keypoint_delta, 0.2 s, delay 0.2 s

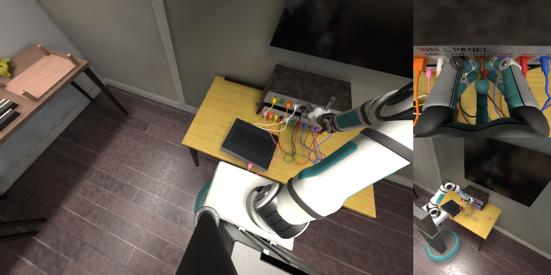R 616 683 467, 27 69 67, 34 58 -74, 24, tips 0 -22 146, 21 -7 147, 10 13 145, 12 -17 93, -16 -6 145. Base. Camera 1637, 0 91 42, 100 0 0

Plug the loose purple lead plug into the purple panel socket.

R499488492503503496500498502t500500501i500501501m500500501r500500501l501501501 B500500500
